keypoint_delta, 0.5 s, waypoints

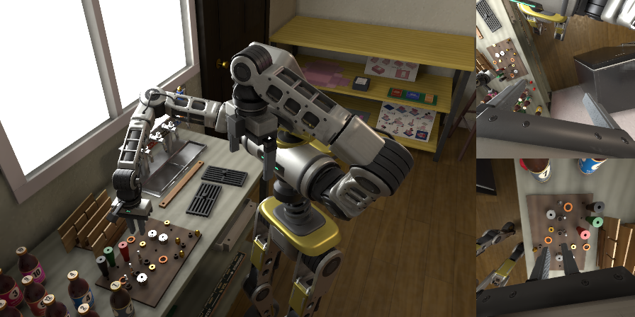R -336 914 859, 0 100 -1, -98 0 18, 22. L 20 481 651, 0 100 0, 57 0 -82, 110. Base. Camera 1124, -1 59 81, 100 1 0

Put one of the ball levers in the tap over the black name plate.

R474602526491499483510499522 L500500500 B500500500
